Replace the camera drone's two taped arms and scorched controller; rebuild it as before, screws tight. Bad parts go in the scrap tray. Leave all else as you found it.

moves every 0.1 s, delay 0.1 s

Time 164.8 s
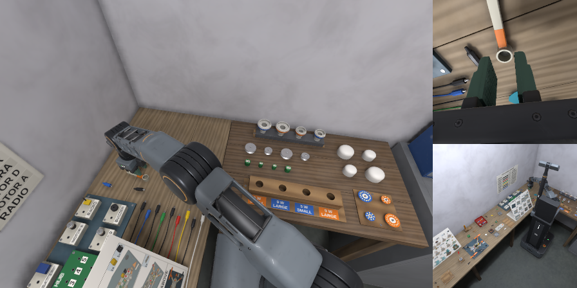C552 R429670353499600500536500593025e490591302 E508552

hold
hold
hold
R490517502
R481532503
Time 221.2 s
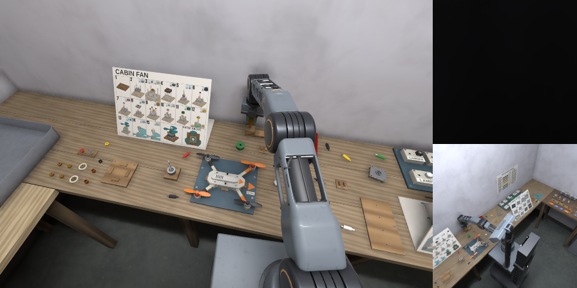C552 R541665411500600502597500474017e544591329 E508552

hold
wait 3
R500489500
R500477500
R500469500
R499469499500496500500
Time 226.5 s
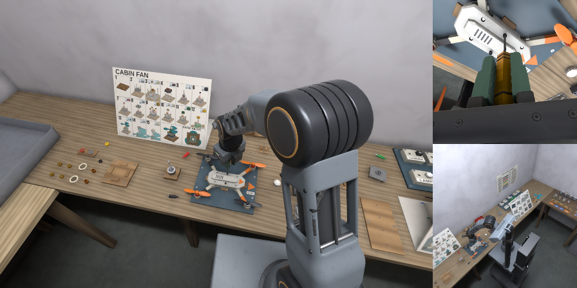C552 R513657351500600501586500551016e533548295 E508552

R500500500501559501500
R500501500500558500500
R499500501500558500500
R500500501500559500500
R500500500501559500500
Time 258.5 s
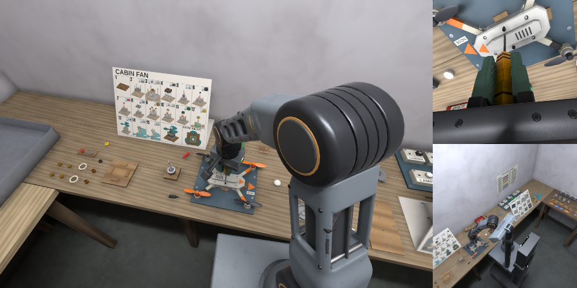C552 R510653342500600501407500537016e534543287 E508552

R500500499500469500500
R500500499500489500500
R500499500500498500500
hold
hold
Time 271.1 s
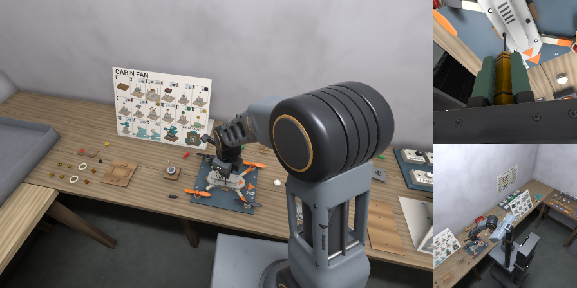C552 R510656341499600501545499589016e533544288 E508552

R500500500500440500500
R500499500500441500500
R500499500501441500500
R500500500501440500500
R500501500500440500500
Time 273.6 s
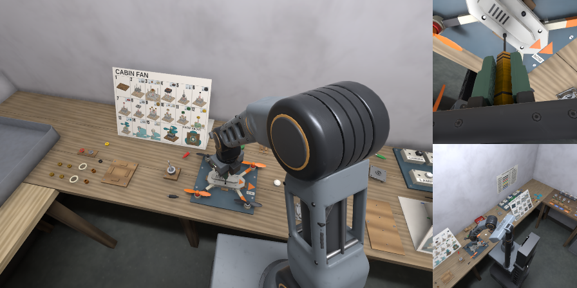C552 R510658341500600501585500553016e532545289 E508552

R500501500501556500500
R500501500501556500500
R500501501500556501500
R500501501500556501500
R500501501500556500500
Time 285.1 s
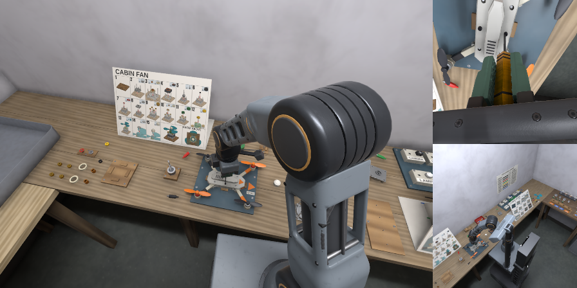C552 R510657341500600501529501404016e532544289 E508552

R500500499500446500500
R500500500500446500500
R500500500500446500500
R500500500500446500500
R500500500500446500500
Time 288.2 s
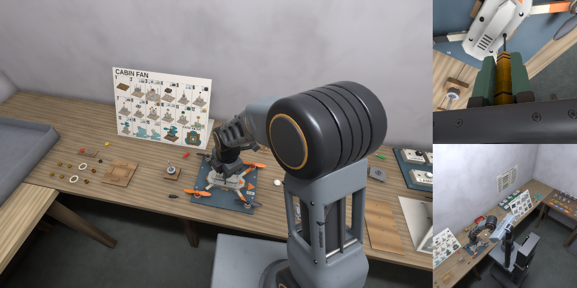C552 R510658341500600500546500411016e532545290 E508552

R501501501501557500500
R501501501501546500500
R500501501500531500500
R500501501500517500500
hold
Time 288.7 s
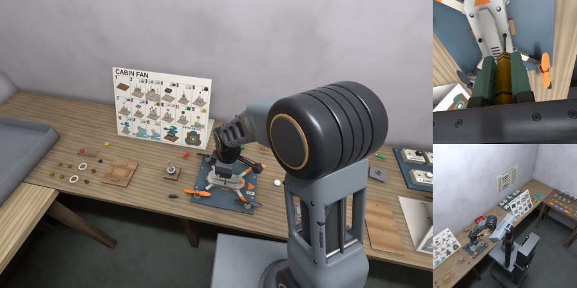C552 R510658341499600500470500404016e532545290 E508552

hold
R500500500501483500500
R500500500501468500500
R500500499500475500500
R499500500500490500500
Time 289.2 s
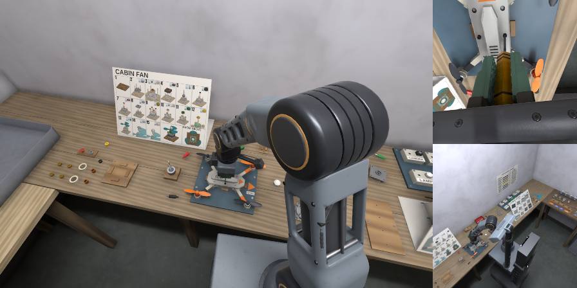C552 R510658341499600501496501400016e532545289 E508552

R499498500
R500496500
hold
hold
hold
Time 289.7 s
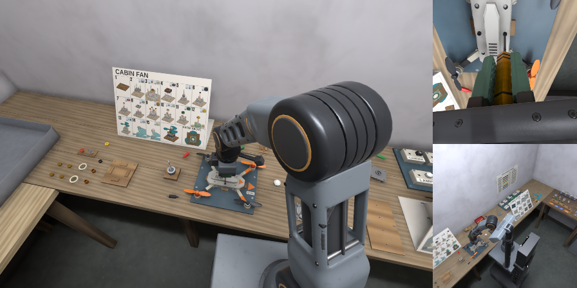C552 R510657341499600501500501400016e532544289 E508552

R500496500
R501491502500498500500
R505481512500489500500
R510475525500480500500
R518479540500476500500
R523488552500474499500
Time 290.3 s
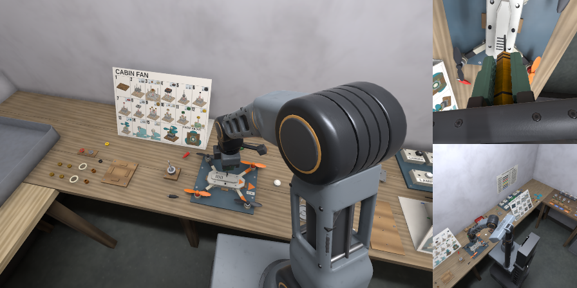C552 R512650346499600501516501401016e535543287 E508552

R525495558500474499500
R525498559500474500500
R525500558500474500500
R525501558501474500500
R525502559501474500500
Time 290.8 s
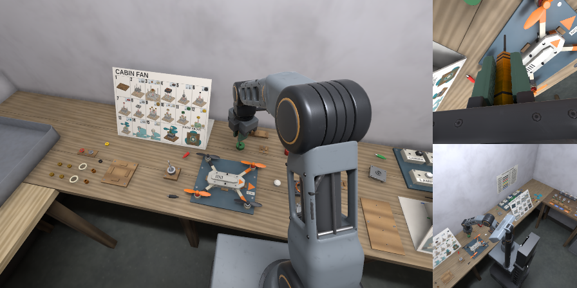C552 R525646376499600500560500420016e538554304 E508552

R525503558501474499500
R523507555501474499500
R520511549501474500500
R515517536501475500500
R510519522501476500500
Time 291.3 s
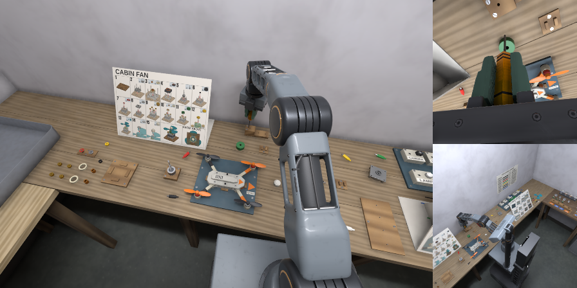C552 R538648405500600500590500457016e543577324 E508552

R503512510501485500500
R500504503500494500500
hold
R499501500
hold
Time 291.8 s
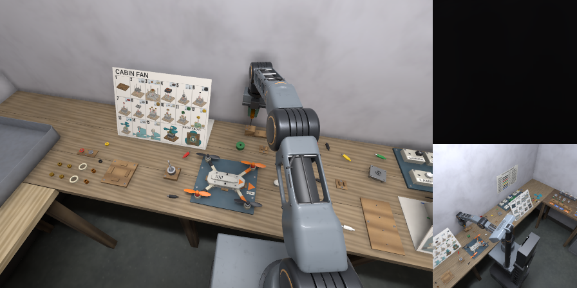C552 R541653411500600501598500479016e544588328 E508552

hold
R500504500
R500508499
R500507499
R501502499501501500500
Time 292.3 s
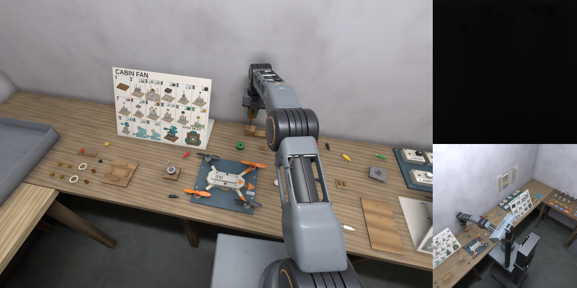C552 R540655411500600501598500479016e544588328 E508552

R501500500
R501499500500500500500
R500500500
hold
hold
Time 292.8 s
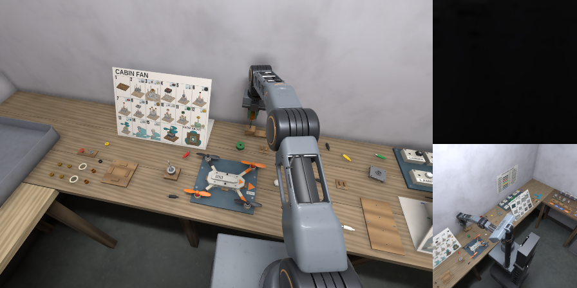C552 R541656411500600501598500479016e544588328 E508552

R500501500
R500502500
R500504500
R500504500
R500503500
hold
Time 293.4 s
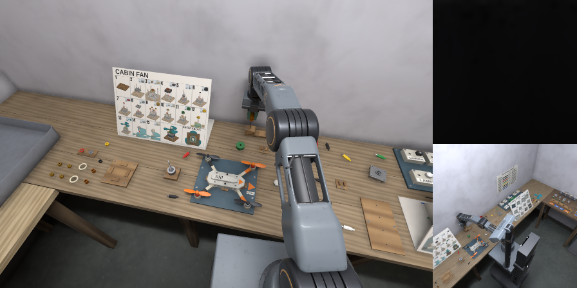C552 R541657411500600501598500479016e544589328 E508552

hold
hold
R500505500
R500510500
R500514500
R500513499
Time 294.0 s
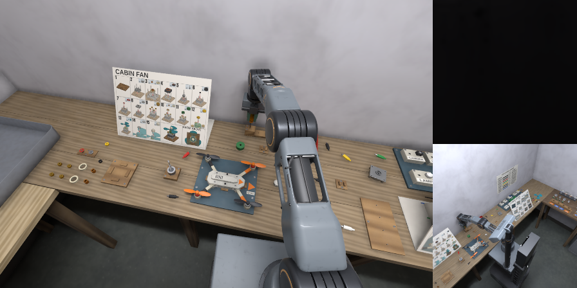C552 R541661411500600501598500479016e544590329 E508552

R499510499
R499507500
hold
hold
R500500499
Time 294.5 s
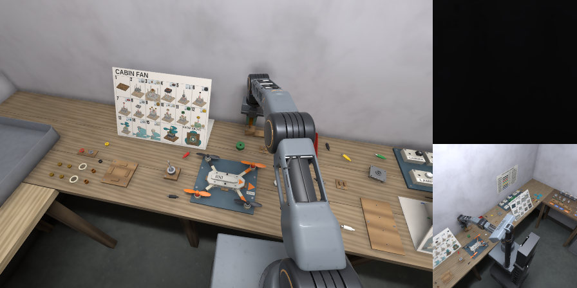C552 R540665411500600501598500479016e544592329 E508552

hold
hold
R500500499500500500521
hold
hold
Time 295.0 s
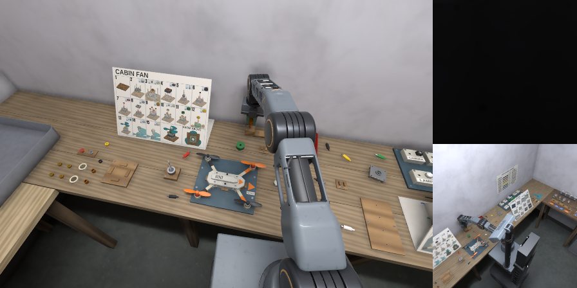C552 R540665411500600502598500479016e544591329 E508552

R500500500499500500500
hold
R501500500
hold
hold
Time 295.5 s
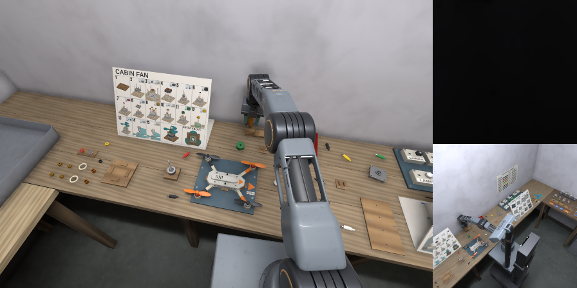C552 R541665411500600501598500479037e544592329 E508552

hold
R497495490500500500522
R495489478
R493482467
R492480461
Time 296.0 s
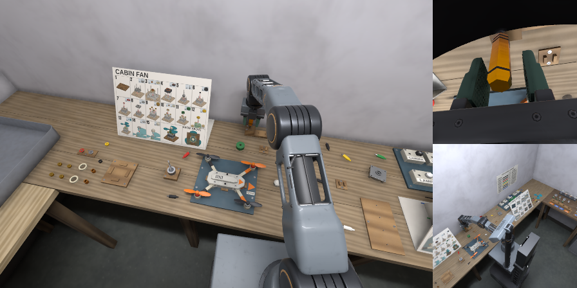C552 R539662405500600501598500479045e544584327 E508552

R492479459
R491478459
R490476455
R490474452
R492475456
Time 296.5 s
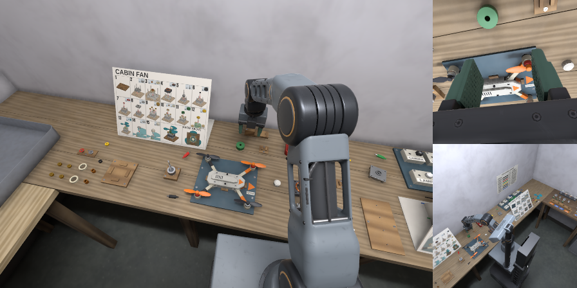C552 R534650382500600502598500479059e542560311 E508552

R493480465
R496489480
hold
hold
hold
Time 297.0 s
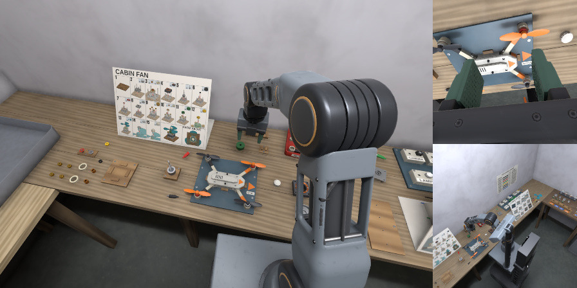C552 R532643369500600501598500479059e541549298 E508552

hold
hold
R499500500
hold
hold
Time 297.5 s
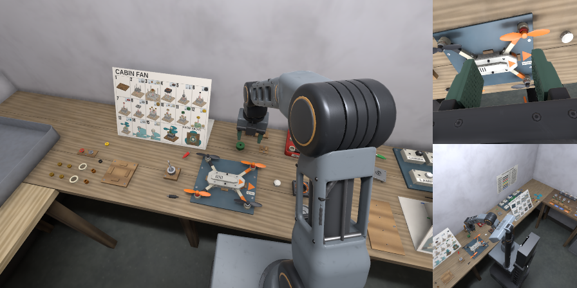C552 R532643369500600501598500479059e541549298 E508552

hold
hold
hold
hold
hold
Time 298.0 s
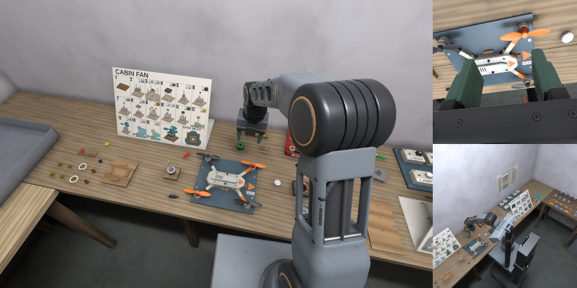C552 R532643369500600501598500479059e541549298 E508552

hold
hold
hold
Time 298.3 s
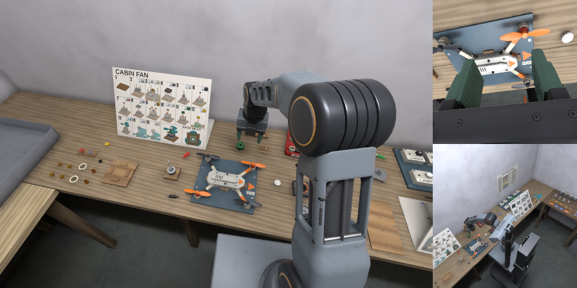C552 R532643369500600501598500479059e541549298 E508552

R501500500
done
